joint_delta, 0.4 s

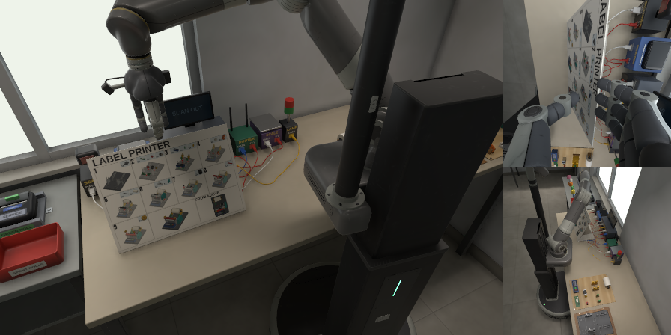R joints -36 39 53 79 -58 92 51, 280 570 340, 0 0 -100, 98 18 0, 29, tips 0 -27 175, 30 25 178, 0 25 178, -30 26 178. Torso joints 798. Base. Camera -541 495 816, 76 -18 -63, -25 -97 -2

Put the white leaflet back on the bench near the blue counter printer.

R484448545595533461609491t500503501i500496500m500496500r500496500 B500500500
